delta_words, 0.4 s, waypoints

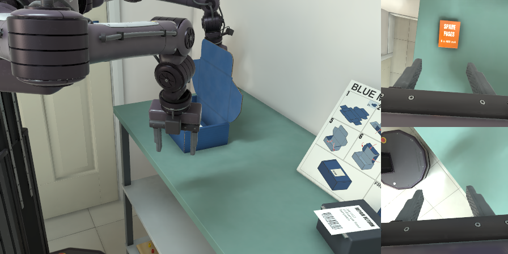R -17 457 768, 2 98 20, 99 0 -12, 70. L 127 506 1455, 17 98 11, 55 0 -84, 73. Base. Camera 1470, 2 46 89, 100 -4 0

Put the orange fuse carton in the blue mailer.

R left 1 tipaway 0 L right 16 down 12 near 2 tipaway 0 B500500500
